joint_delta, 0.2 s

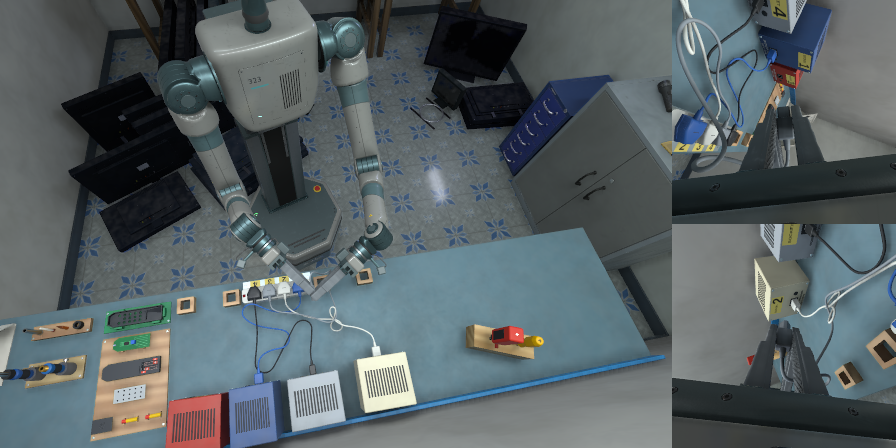R joints 6 1 -1 127 23 -68 -89, 637 -148 200, 85 37 -39, -46 14 -88, 21. L joints 30 3 -26 88 -110 62 64, 660 -136 189, 23 -93 -29, 47 -15 87, 21. Torso joints 823. Base. Camera 860 -199 1150, -36 21 -91, 45 89 3

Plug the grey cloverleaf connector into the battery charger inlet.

R500500500500500499500479 L500501500501501501500537 B500500500
